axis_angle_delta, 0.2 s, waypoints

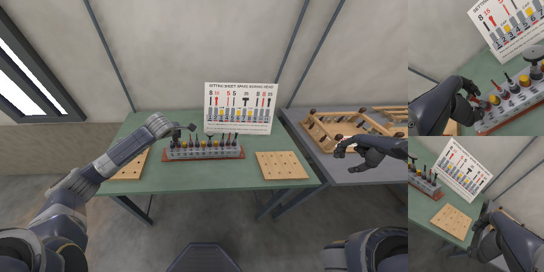R 348 -443 257, 0 1 -100, 100 0 0, 36, tips 15 21 125, 24 72 126, 7 72 125, -10 40 66, -21 40 59. L 564 129 127, 6 0 -100, -100 -4 -6, 31, tips 15 -24 125, 24 -69 126, 7 -70 125, -10 -40 63, -22 -40 56. Base. Head 0 46. Camera 114 -1 615, 70 0 -72, 0 -100 0

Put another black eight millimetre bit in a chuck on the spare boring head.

right position: 0.0 0.0 0.0; gripper: 3.6; thumb: 0.0 0.0 0.0; middle: 0.0 0.0 0.0; ring: 0.0 0.0 0.0; little: 0.0 0.0 0.0
left position: 0.0 0.1 0.6; gripper: 3.3; thumb: 0.0 0.1 0.0; index: 0.0 -0.1 0.0; middle: -0.1 0.0 0.0; ring: 0.0 0.0 0.2; little: 0.0 0.0 0.2
base: 0.0 0.0 0.0
